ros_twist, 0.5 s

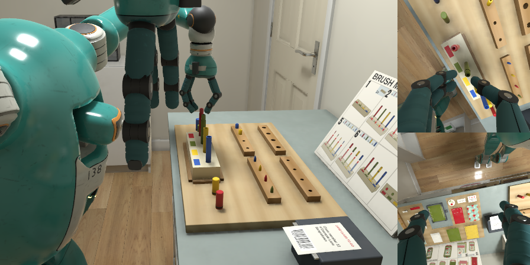R 321 -355 373, 0 0 -100, 0 100 0, 126, tips 0 -75 146, 12 74 147, -12 74 147. L 347 297 173, 0 0 -100, 93 -38 0, 25, tips 0 21 145, 12 -20 146, -12 -21 146. Base. Camera 378 -688 493, -3 93 -37, 100 4 1

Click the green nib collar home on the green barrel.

right_twist: {linear: {x: 0.000, y: 0.000, z: 0.000}, angular: {x: 0.00, y: 0.00, z: 0.00}}
right_gripper: {position: 0.126}
right_thumb: {thumb_x: 0.000, thumb_y: 0.000, thumb_z: 0.000}
right_index: {index_x: 0.000, index_y: 0.000, index_z: 0.000}
right_middle: {middle_x: 0.000, middle_y: 0.000, middle_z: 0.000}
left_twist: {linear: {x: -0.019, y: 0.015, z: -0.016}, angular: {x: 0.00, y: 0.00, z: 0.00}}
left_gripper: {position: 0.025}
left_thumb: {thumb_x: 0.000, thumb_y: 0.000, thumb_z: 0.000}
left_index: {index_x: 0.000, index_y: 0.000, index_z: 0.000}
left_middle: {middle_x: 0.000, middle_y: 0.000, middle_z: 0.000}
cmd_vel: {linear: {x: 0.000, y: 0.000}, angular: {z: 0.000}}
